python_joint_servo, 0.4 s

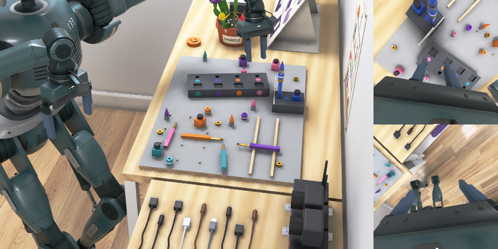R joints 129 50 -101 114 -60 97 -116, 368 -195 1089, 0 0 -100, 0 -100 0, 110. L joints 113 83 -111 80 -81 83 -34, 437 550 945, 18 -11 -98, -51 -86 1, 42. Torso joints 345. Base. Camera 1330 -985 1967, -49 64 -59, 80 60 -1
right.servo_j([2.243, 0.867, -1.770, 1.990, -1.049, 1.691, -2.030])
right.gripper.move(0.110)
left.servo_j([1.972, 1.457, -1.934, 1.401, -1.407, 1.441, -0.602])
left.gripper.move(0.042)
torso.move(0.345)
base.move(0.000, 0.000, 0.000)

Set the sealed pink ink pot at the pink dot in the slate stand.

left.servo_j([1.914, 1.479, -1.936, 1.284, -1.430, 1.341, -0.439])
